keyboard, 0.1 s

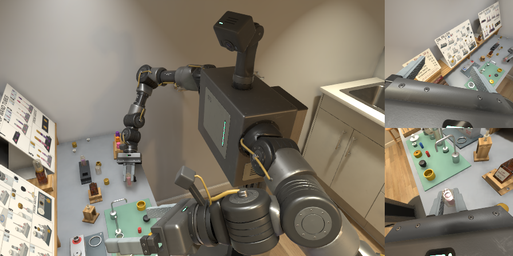R -268 911 942, 4 61 -79, -100 0 -5, 23. L -88 420 314, -88 42 23, 40 36 85, 110. Base. Camera 978, 2 55 84, 100 -3 0

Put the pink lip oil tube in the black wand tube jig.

R> a13 r5 w4 i1 e4 x23
